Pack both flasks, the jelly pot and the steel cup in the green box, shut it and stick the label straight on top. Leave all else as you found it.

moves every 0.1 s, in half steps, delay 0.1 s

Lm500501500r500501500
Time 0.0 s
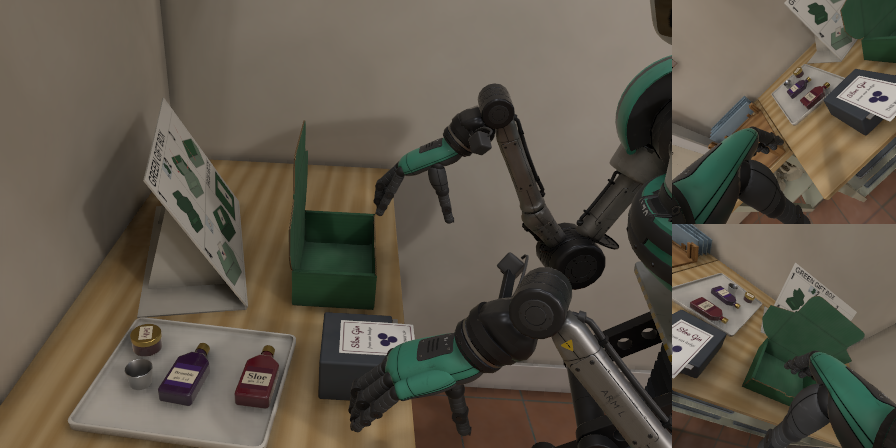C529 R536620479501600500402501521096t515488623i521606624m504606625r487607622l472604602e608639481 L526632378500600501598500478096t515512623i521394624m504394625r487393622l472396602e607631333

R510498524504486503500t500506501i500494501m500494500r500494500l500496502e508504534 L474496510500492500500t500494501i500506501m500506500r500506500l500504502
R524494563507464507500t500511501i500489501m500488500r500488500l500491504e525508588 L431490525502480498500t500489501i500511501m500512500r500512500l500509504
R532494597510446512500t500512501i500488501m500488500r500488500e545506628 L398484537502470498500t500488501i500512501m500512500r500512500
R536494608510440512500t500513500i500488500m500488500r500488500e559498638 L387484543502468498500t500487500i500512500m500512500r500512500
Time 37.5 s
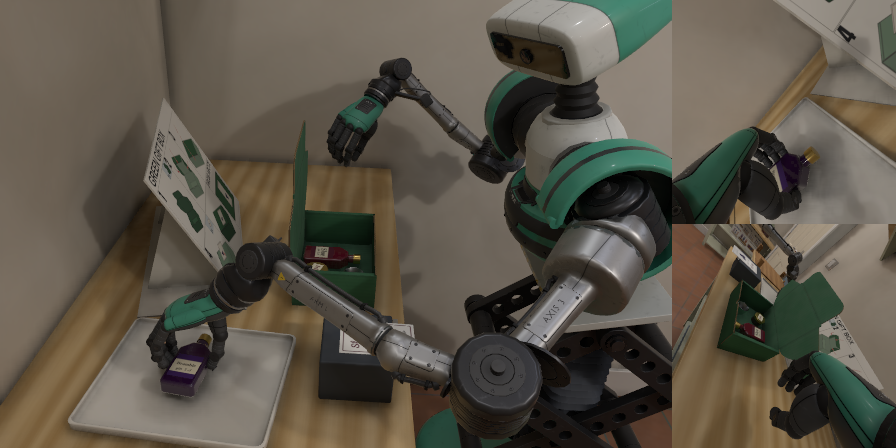C529 R511632566474597501448487416030t515525624i521569625m504570625r488570622l472572609e598639590 L451656428491599489597506476047t516484624i521422625m504422625r487422621l472427609e546619377

L580448531500526500500
L601464537500534500500
L610470542500538500500e546476455
L612472543500540500500e542470460
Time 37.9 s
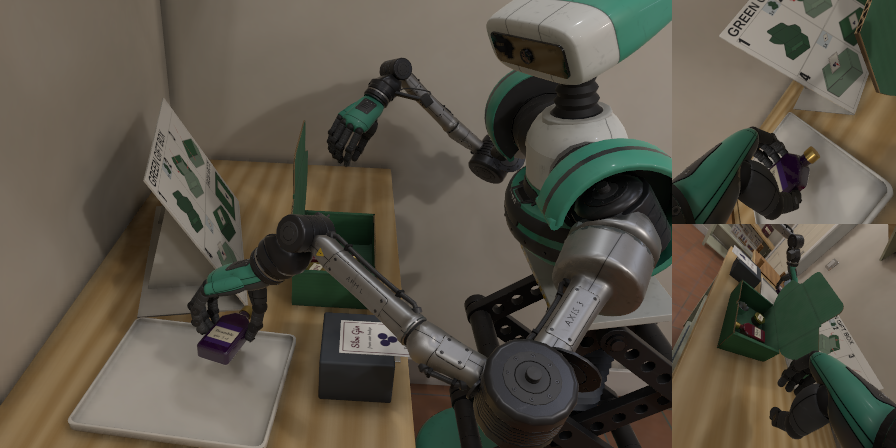C529 R511632566474597501448487416030t515525624i521569625m504570625r488570622l472572609e598639590 L467646434489599491591506458047t516484624i521422625m504422626r487422621l472427609e552615370

L613472546499540497500
L614474544499540497500
L611472545501540498500
L604476548501540498500
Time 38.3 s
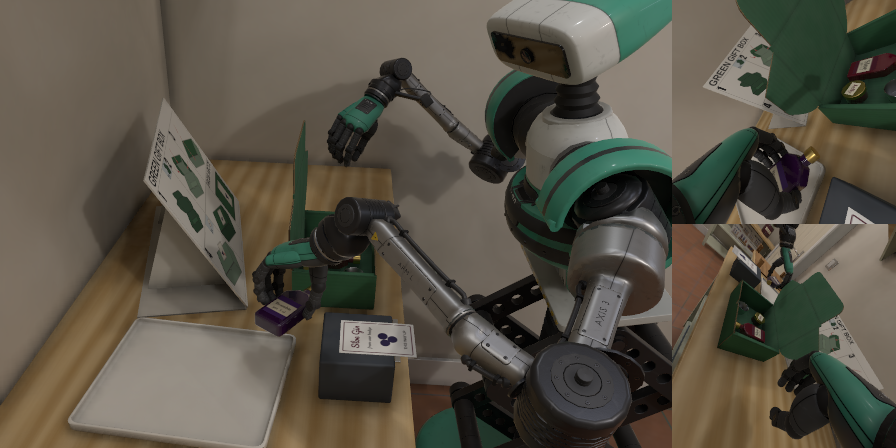C529 R511632566474597501448487416030t515525624i521569625m504570625r488570622l472572609e598639590 L490641443487599494576506435047t516484624i521422625m504422626r487422621l472427609e561610362

L592478557501540498500
L573484569501538498500
L553488583501538498500
L531494596501540498500t499480496
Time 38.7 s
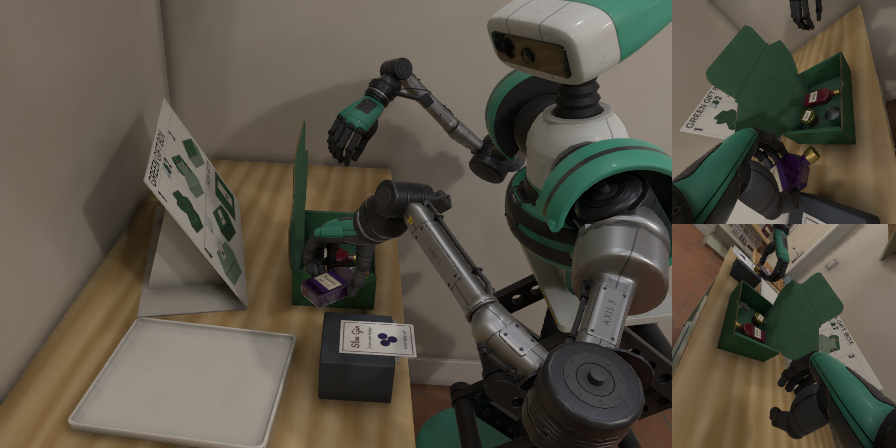C529 R511632566474597501448487416030t515525624i521569625m504570625r488570622l472572609e598639590 L507637456486599498556506417047t516484624i521422625m504422626r487422621l472427609e562609361

L512498607500540500500
L497502614500538500500e413532587
L490504620500538500500e418524598
L486506620500538500500e426516605
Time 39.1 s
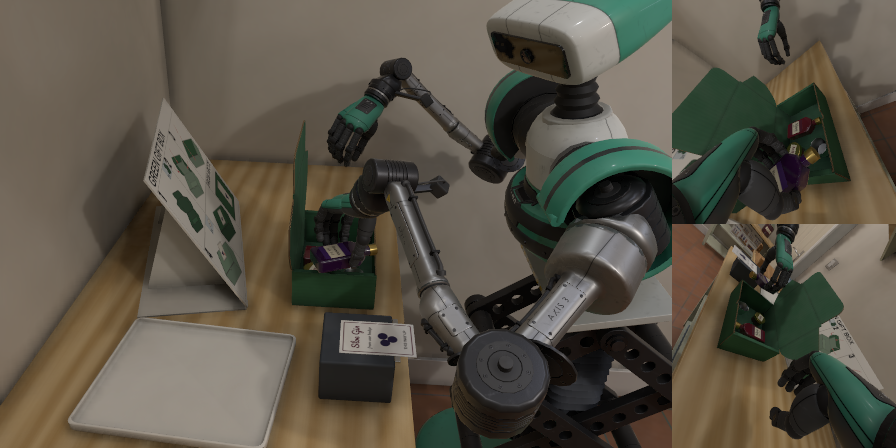C529 R511632566474597501448487416030t515525624i521569625m504570625r488570622l472572609e598639590 L508637477486599501531505405047t515484624i521422625m504422626r487422621l472427609e547616375

L485506622500540500500
L486506614502536501500
L488504604502532501500
L490502581502526501500
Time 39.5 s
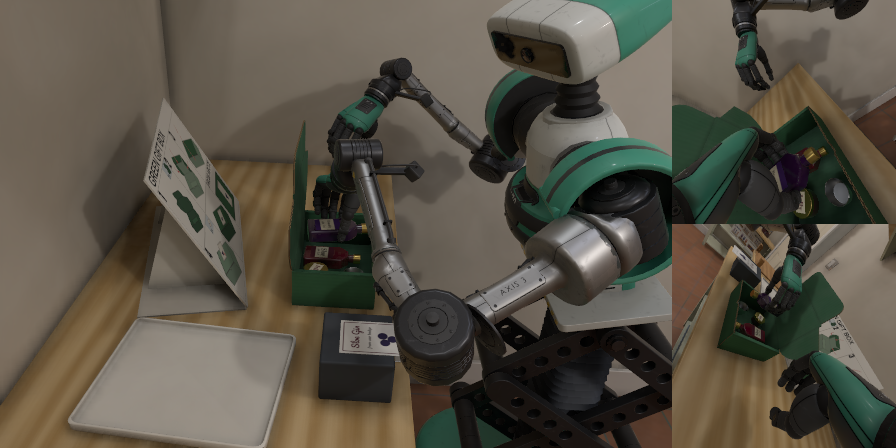C529 R511632566474597501448487416030t515525624i521569625m504570625r488570622l472572609e598639590 L506638501488599504505505400047t515484624i521422625m504422626r487422621l472427609e533619396

L493502555502518501500
L496500528502508501500
L498500510
L499498502
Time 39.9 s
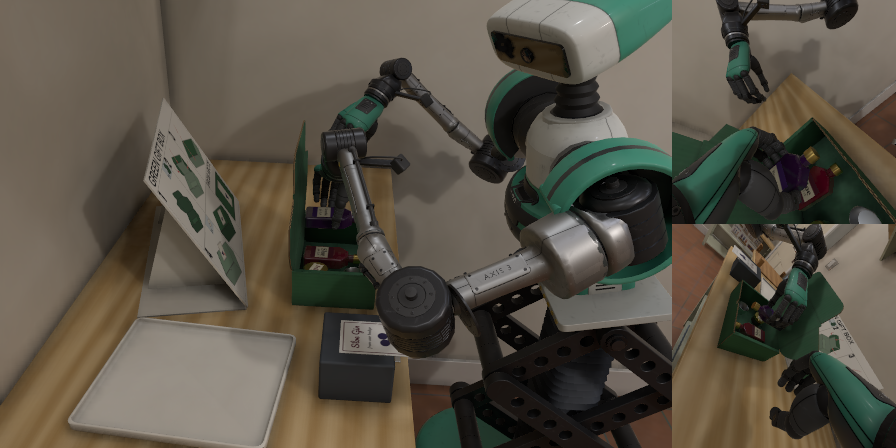C529 R511632566474597501448487416030t515525624i521569625m504570625r488570622l472572609e598639590 L504639512488599506494505400047t515484624i521422625m504422626r487422621l472427609e529618408

hold
hold
hold
L501510498
L499526497
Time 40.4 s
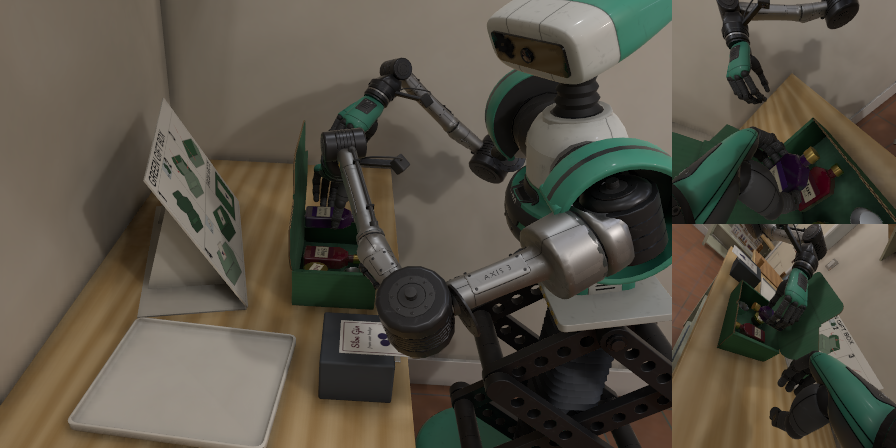C529 R511632566474597501448487416030t515525624i521569625m504570625r488570622l472572609e598639590 L504639512488599506495506400047t515484624i521422625m504422626r487422621l472427609e528618408

L499550497
L497564497
L499564497
L501550498
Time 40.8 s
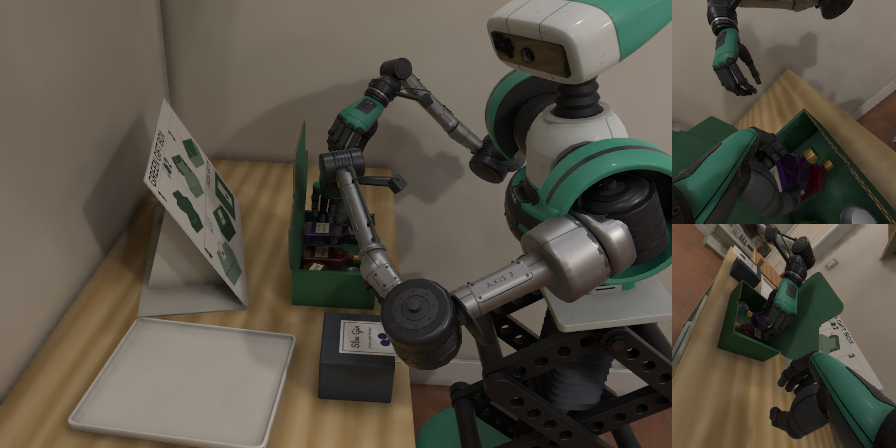C529 R511632566474597501448487416030t515525624i521569625m504570625r488570622l472572609e598639590 L504649511488599506494506400047t515484624i521422625m504422626r487422621l472427609e531622407

L500532500
L500520500t499485498i500508500m500506499r500502500
L500510500t500495500i500503500m500502500r500501500
L501504498t500501500i500499500m500499500r500499500l500499500
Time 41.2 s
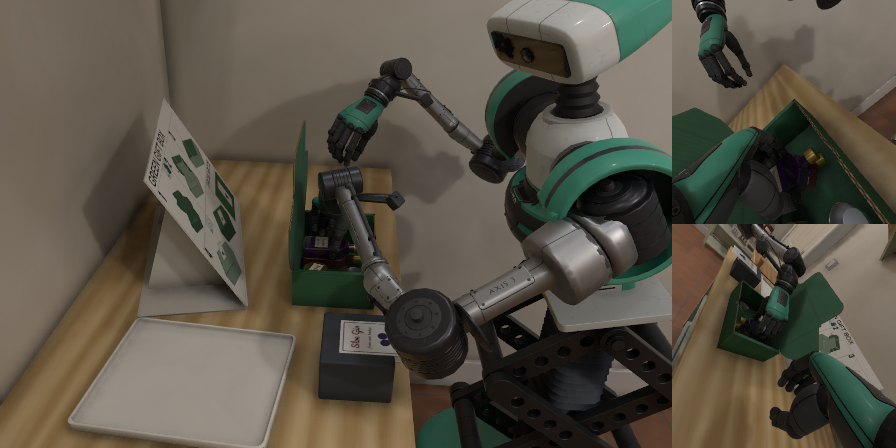C529 R511632566474597501448487416030t515525624i521569625m504570625r488570622l472572609e598639590 L504656511488599506494506400047t515485624i521422625m504422626r487422621l472427609e533626407

L501502498t500501500r500498500l500498500
Lt500501500i500498500m500498500r500498500l500497500
Lt500502500i500498500m500498500r500497500l500497500
Lt500504500i500495500m500495500r500496500l500494500
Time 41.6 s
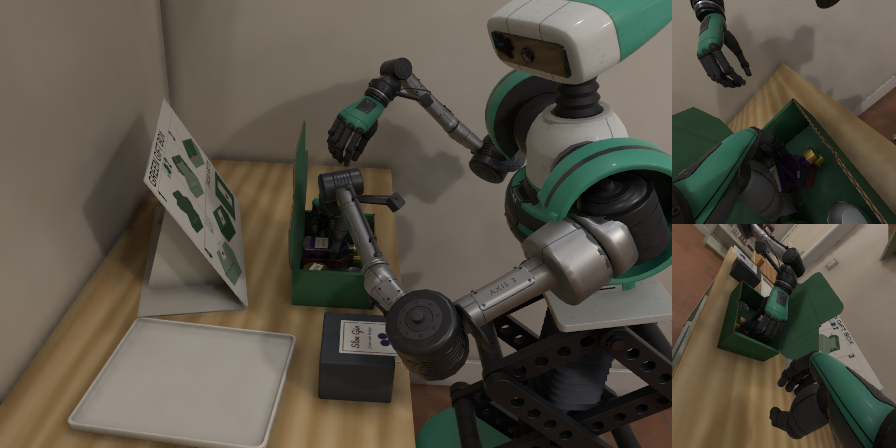C529 R511632566474597501448487416030t515525624i521569625m504570625r488570622l472572609e599639590 L504656511488599506495506400052t515487624i521420625m504420626r487420621l472425609e533626406

Li500496500m500496500l500490500
Lt500502500i500498500
R500494500 L500494500
R502486501e501486503 L500486500e502488501
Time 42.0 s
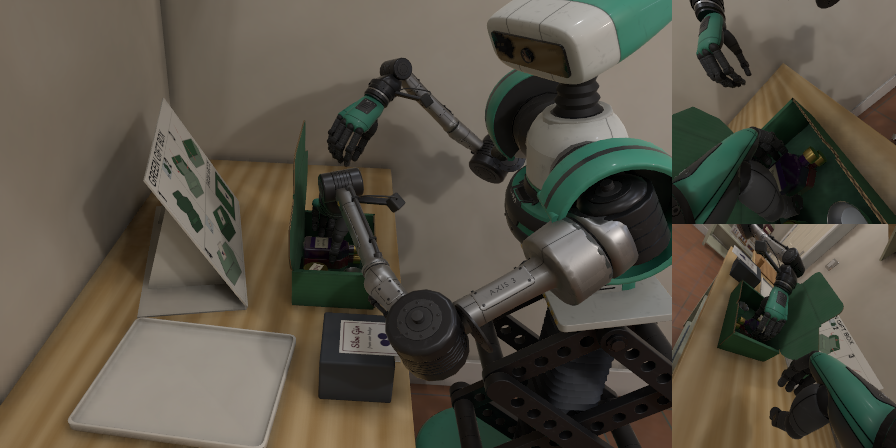C529 R511632566474597501448487416030t515525624i521569625m504570625r488570622l472572609e598639590 L504656511488599506495506400059t515490624i521416625m504416626r487416621l472415609e533626406

R502474501499500502500e506474502 L502474501499500502500e508478503
R503464499e508460501 L502462501e515466505
R503456499e508450501 L503456499e519460507
R502448501e505442504 L501448498e519452507
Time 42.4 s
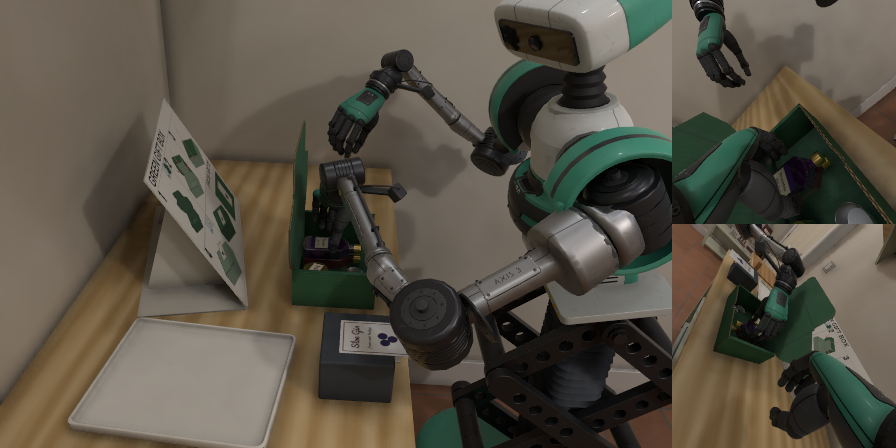C529 R511626566473596500448486416030t515525624i521569625m504570625r488570622l472572609e599635591 L504650511487599506495505400059t515490624i521416625m504416626r487416621l472414609e534622407

R500442500e502440507 L500442500m500501500e516450508
R500448500e502444505 L502448501e514452507
R500454500e506448502 L500454500e515454505
R500458500e506450500 L500458500e516454504
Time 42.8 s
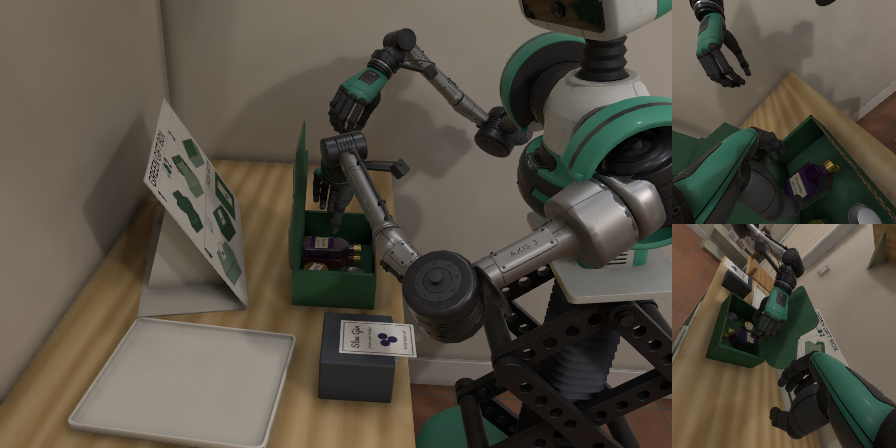C529 R511615566473596500448486416030t515525624i521569625m504570625r488570622l472572609e600623592 L504639511487599506494505400059t515490624i521416625m504417626r487416621l472414609e537612409

R500454500e506448500 L500456500e513454505
R500454500e506448502 L500454500e513454505
R500458500e506450500 L500458500e513456505
R500456500e504452499 L500458500e513454505
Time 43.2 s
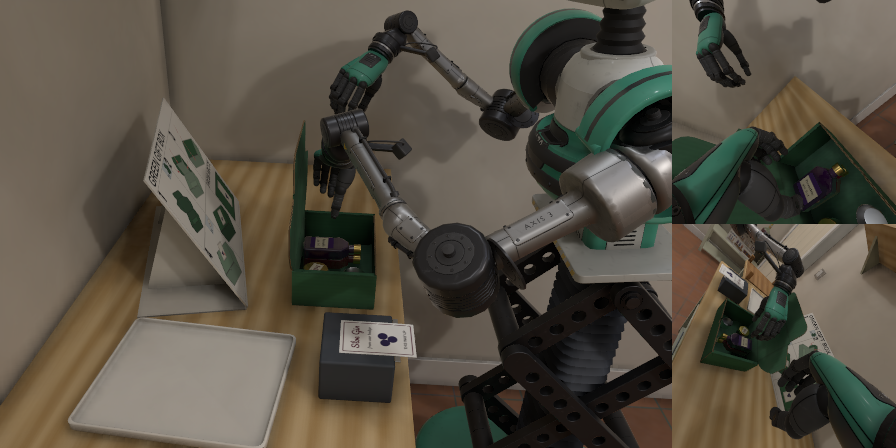C529 R511606566473596500448486416030t515525624i521569625m504570625r488570622l472572609e601612592 L504630511487599506495505400059t515490624i521416625m504417626r487416621l472414609e540603410

R501454498e504450501 L500456500e511454504
R500456500e504450501 L500456500e511456504
R500458500e504452501 L501458498e511456504
R500456500e504452501 L500456500e511456504
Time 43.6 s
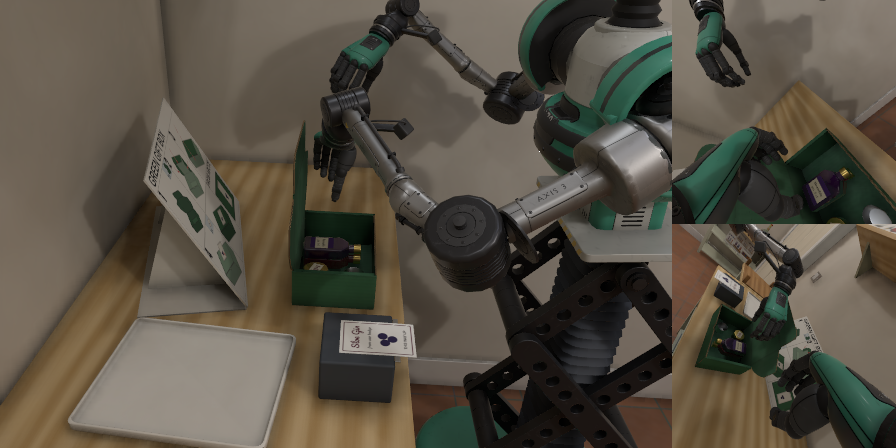C529 R511597566473596500448486416030t515525624i521569625m504570625r488570622l472572609e602602592 L504622511487599506495505400059t515490624i521416625m504417626r487416621l472414609e542594411

R500458500e504452499 L500458500e511456504
R500458500e504450501 L500458500e511456504
R500458500e504452499 L500458500e509456503
R500456500e504452501 L500458500e509458505
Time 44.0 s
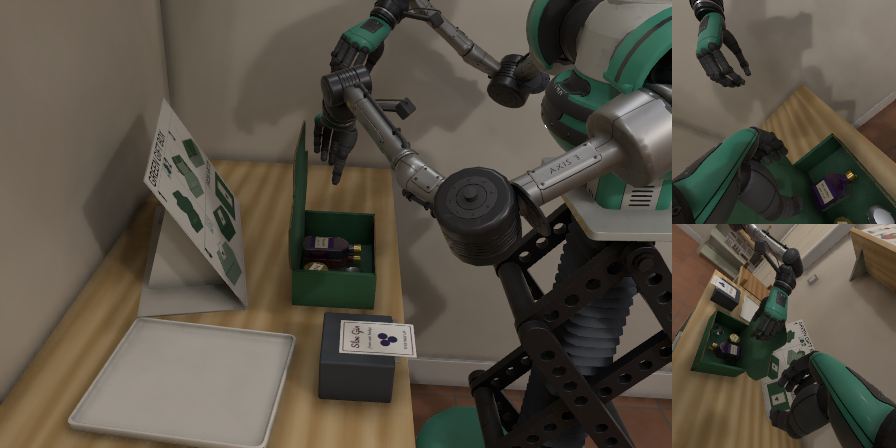C529 R511589566473596500448486416030t515525624i521569625m504570625r488570622l472572609e602592592 L504613511487599506495505400059t515490624i521416625m504417626r487416621l472414609e544585412

R500456500e502452501 L501458498e509460505
R500458500e502452501 L501458498e509460505
R501460498e502452501 L500458500e509460505
R501464498501500498500e504454501 L500462500e509462505
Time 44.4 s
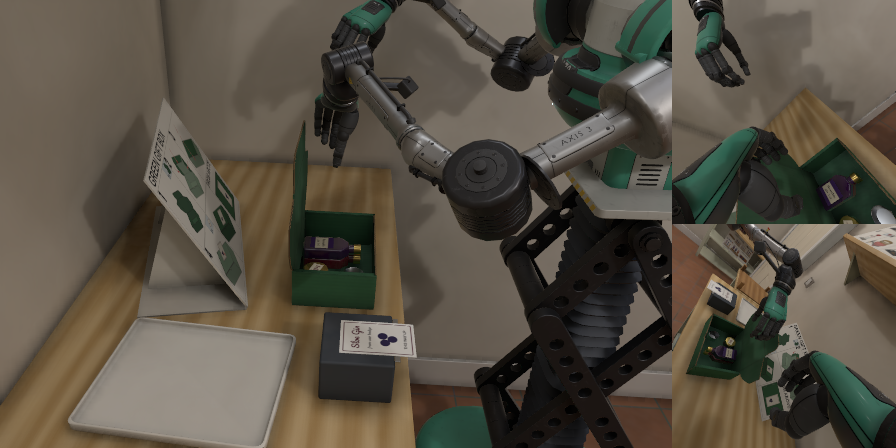C529 R511580566473596500448486416030t515525624i521569625m504570625r488570622l472572609e603582593 L504604511487599506495505400059t515490624i521416625m504417626r487416621l472414609e546576413

R500472500e507456498 L500472500501500498500e511466506
R500482500e507468498 L500482500e509478505
R500492500 Le507492505
hold
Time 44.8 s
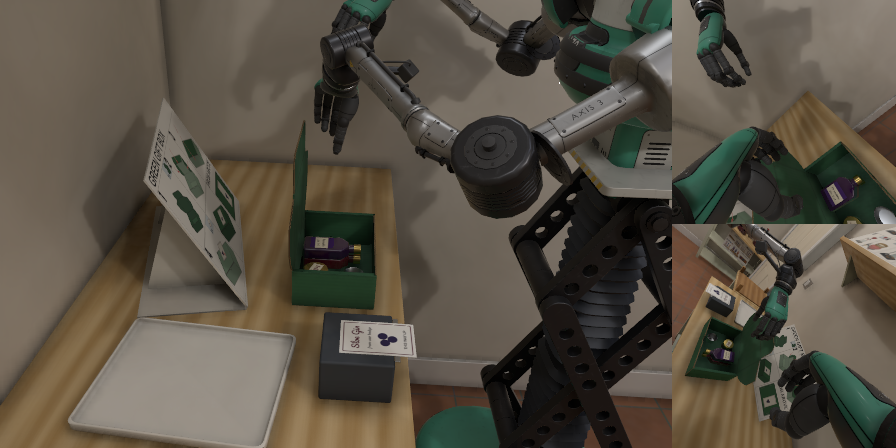C529 R511575566474597501448487416030t515525624i521569625m504570625r488570622l472572609e604574593 L504599511488599506495506400059t515490624i521416625m504417626r487416621l472414609e548569414

hold
L500496500
hold
hold
E492508
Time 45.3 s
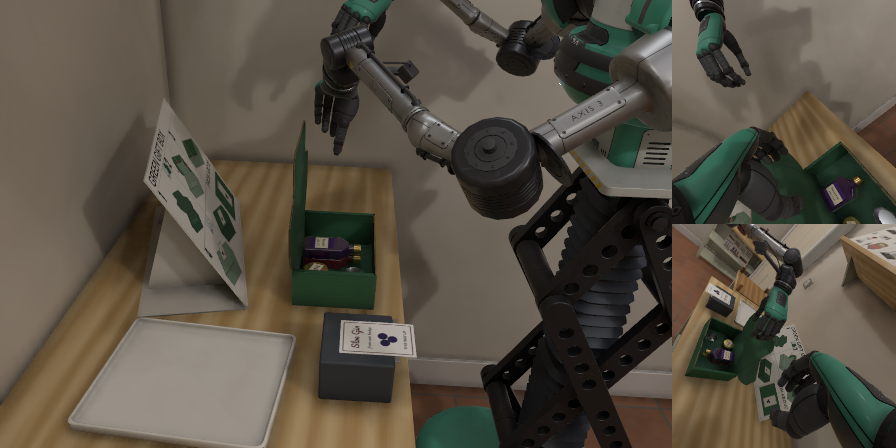C529 R511575566474597501448487416030t515525624i521569625m504570625r488570622l472572609e604574593 L504599511488599506495506400059t515490624i521416625m504417626r487416621l472414609e548570414

E469532
E436565
E406596
E389613
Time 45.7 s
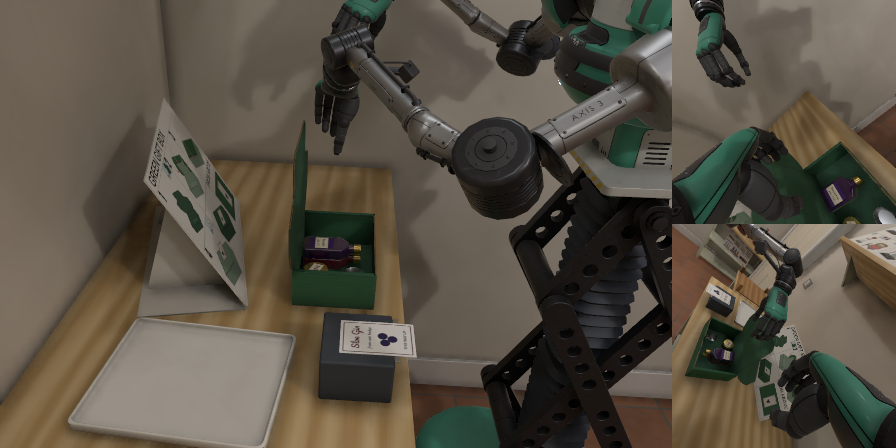C529 R511575566474597501448487416030t515525624i521569625m504570625r488570622l472572609e604574593 L504599511488599506495506400059t515490624i521416625m504417626r487416621l472414609e548570414

E392610
E415587
hold
hold
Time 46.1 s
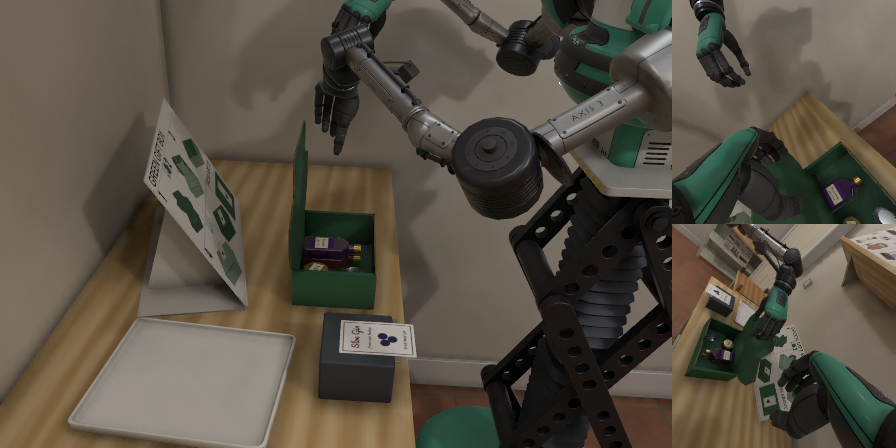C529 R511575566474597501448487416030t515525624i521569625m504570625r488570622l472572609e604574593 L504599511488599506495506400059t515490624i521416625m504417626r487416621l472414609e548570414

hold
hold
hold
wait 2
R490514492505478503500 L490504461497524505500t500495500i500505500m500505500r500505500l500505500
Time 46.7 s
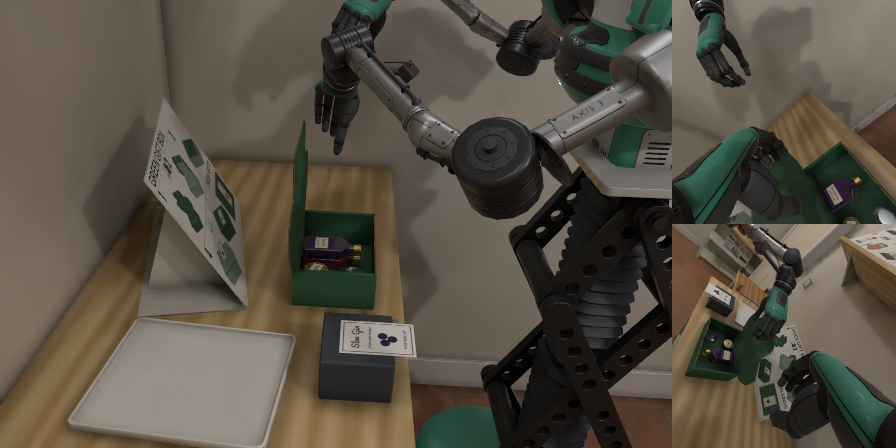C529 R511575566474597501448487416030t515525624i521569625m504570625r488570622l472572609e604574593 L504599511488599506495506400059t515490624i521416625m504417626r487416621l472414609e548570414

R479528483509454504500 L482510424495546512500t500490500i500510500m500511500r500510500l500511500
R472538479514442505500 L473514399493558514500t500488500i500512500m500513500r500512500l500512500
R471538477514440505500 L475518399493560514500t500490500i500505500m500506500r500505500l500505500
R472540479512440505500 L475516399493560512500t500497500i500505500m500504499r500505500l501504500
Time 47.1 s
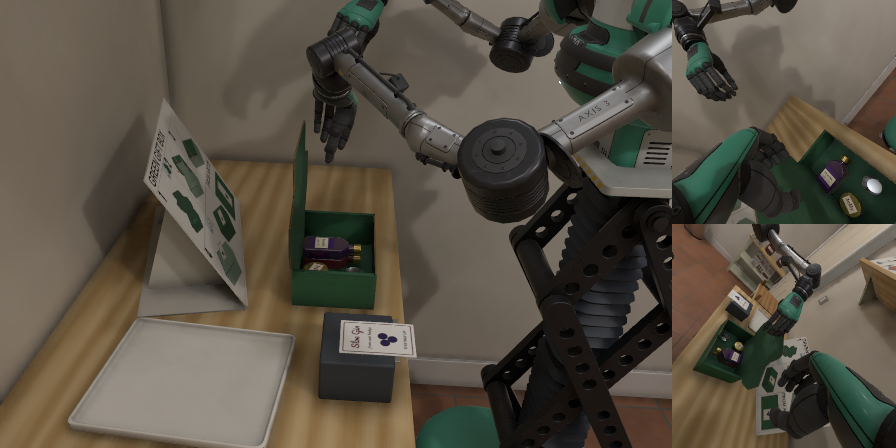C529 R508580563472596499471491405030t515525624i521569625m504570625r488570622l472572609e599572593 L501601499483598507470501405041t515482625i521425625m504427626r487425621l472425609e548568409

R472540481512440505500 L477516398493560512500t500497500
R474540480512440507500 L477514398493560514500t500497499m500503499l500502500
R474538480514442507500 L475516399493560514500t500498500m500501500
R473538478514442507500 L470516404491558515500
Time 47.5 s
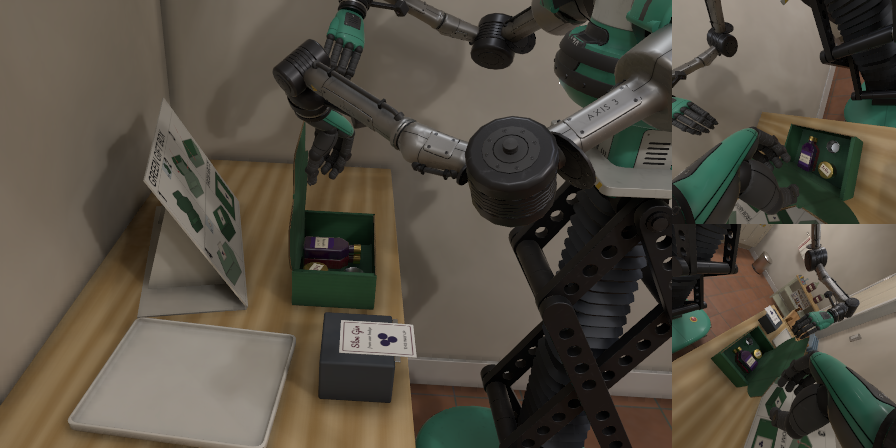C529 R502588559470595494513498401030t515525624i521569625m504570625r488570622l472572609e587570590 L496604479477597511434493425031t515476624i521430625m504431625r487430621l473428609e549565402

R472538479514440505500 L464514410491558513500
R472540479514440505500e439480475 L457512431493552512500
R472538479514442505500e443470482 L455508454494542510500
R472540481512442507500e447468481 L470504479495524505500
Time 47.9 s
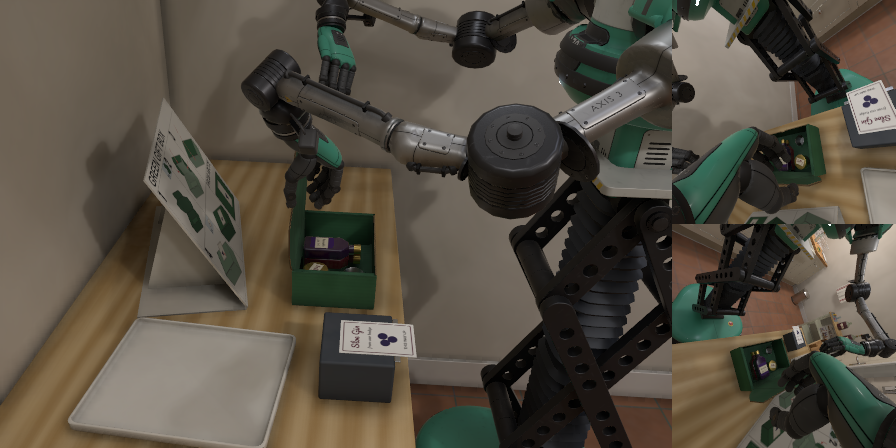C529 R497596554469595490552508415030t515525624i521569625m504570625r488570622l472572609e574568584 L489607462473595517412483456030t515476625i521430625m504431625r487430621l472428609e547561400

R472538481512442507500e448470475
R475534482512446505500e454470473
R479528485511454503500
R487520489507468504500 L501500498500500500500
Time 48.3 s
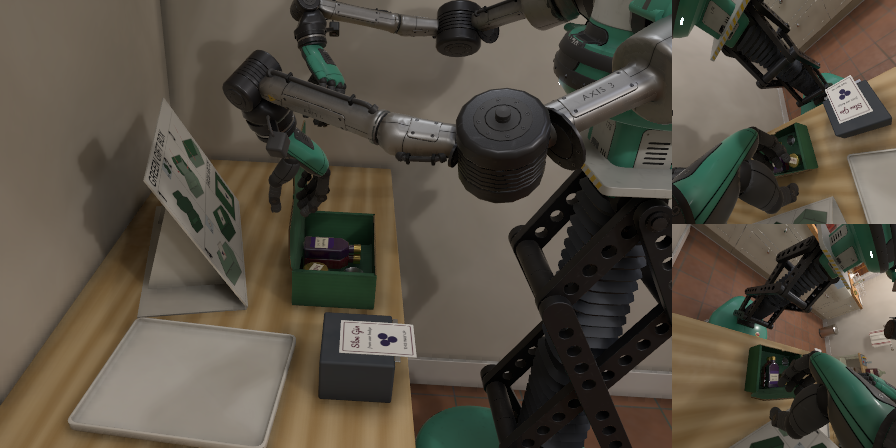C529 R491604550470594486581517443030t515525624i521569625m504570625r488570622l472572609e564561579 L485608459473595518408480466030t515476625i521430625m504431625r487430621l472428609e545558403

R492512492505480503500
L500498500
L501498502
R501500502500500500500
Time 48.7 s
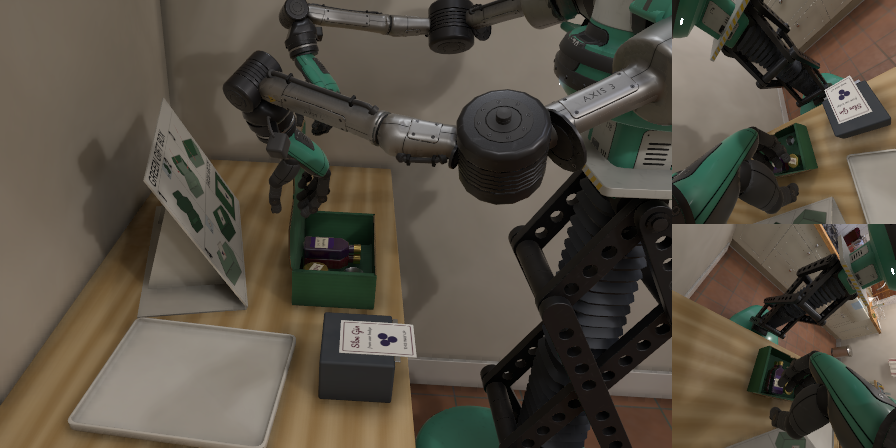C529 R489607548471595484589520458030t515525624i521569625m504570625r488570622l472572609e560560576 L485608459473595518408480466030t515476625i521430625m504431625r487430621l472428609e545558403

R500500500
hold
R498500494502498501500
R496502486506492500500
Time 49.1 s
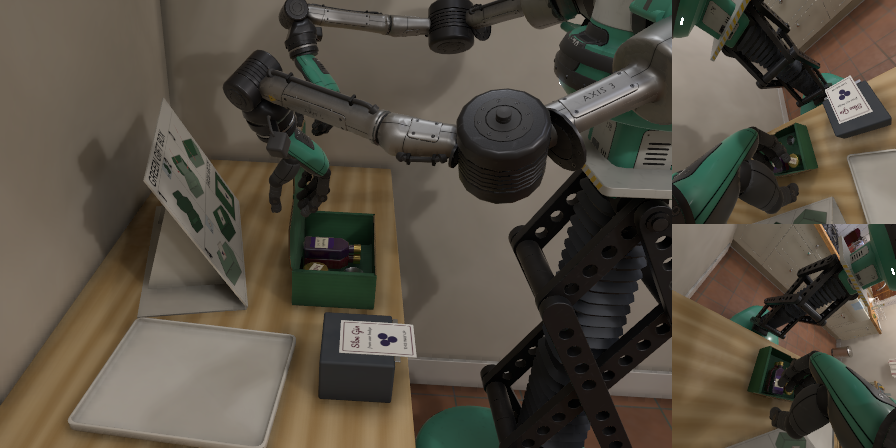C529 R489607548471595484589520458030t515525624i521569625m504570625r488570622l472572609e560560576 L485608459473595518408480466030t515476625i521430625m504431625r487430621l472428609e545558403

R493506475513484501500e484488486
R492510461517478502500e476484479
R490512453521474503500
R491512449521474503500
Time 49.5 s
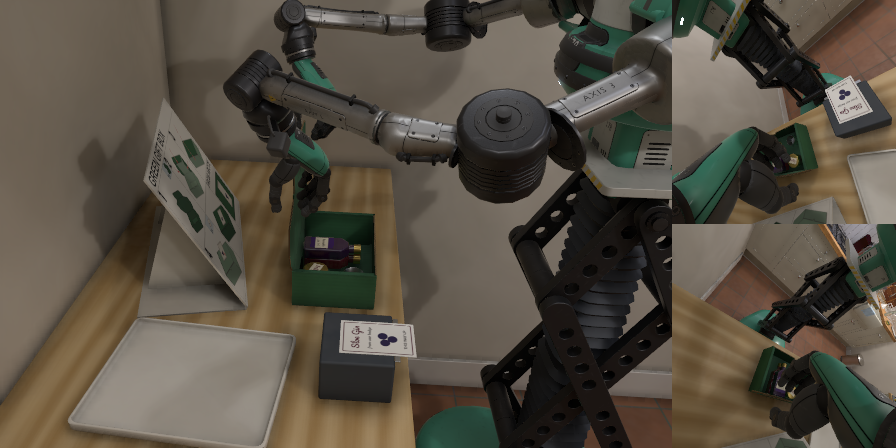C529 R488609544472595489592524469030t515525624i521569625m504570625r488570622l472572609e557558573 L485608459473595518408480466030t515476625i521430625m504431625r487430621l472428609e545558403

R492508446518480504500e475488469
R495504443510488506500e485488481
R499500442503494512500
R502500446502498514500
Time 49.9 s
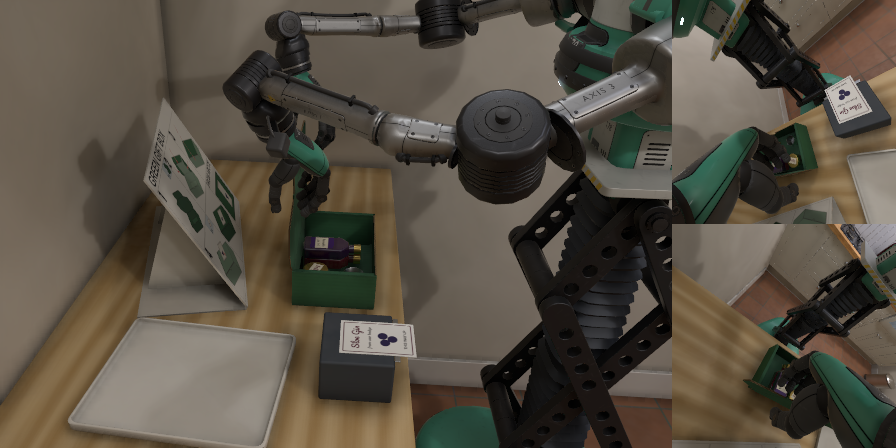C529 R486611533470595496595529485030t515525624i521569625m504570625r488570622l472572609e552556567 L485608459473595518408480466030t515476625i521430625m504431625r487430621l472428609e545558403

R505498457502500524500
R508496475502500539500
R514498492501500549500
R518498499502500555500
